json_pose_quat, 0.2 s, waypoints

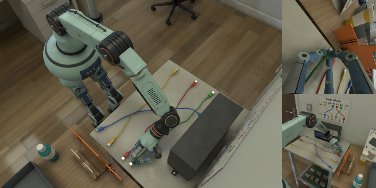R 599 -211 38, -10 -80 -60, -90 -19 40, 11, tips 0 -16 146, 9 5 144, -12 8 146. Base. Camera 825 -349 1016, -38 35 -86, 74 67 -5
{"arm": {"position": [0.599, -0.211, 0.038], "rotation": [0.402, 0.745, -0.492, 0.201], "gripper": 0.011, "thumb": [0.000, -0.016, 0.146], "index": [0.009, 0.005, 0.144], "middle": [-0.012, 0.008, 0.146]}, "base": [0.000, 0.000, 0.000]}

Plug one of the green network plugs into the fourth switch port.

{"arm": {"position": [0.597, -0.213, 0.041], "rotation": [0.402, 0.746, -0.490, 0.202], "gripper": 0.000, "thumb": [0.000, -0.011, 0.143], "index": [0.007, 0.004, 0.143], "middle": [-0.008, 0.002, 0.143]}}
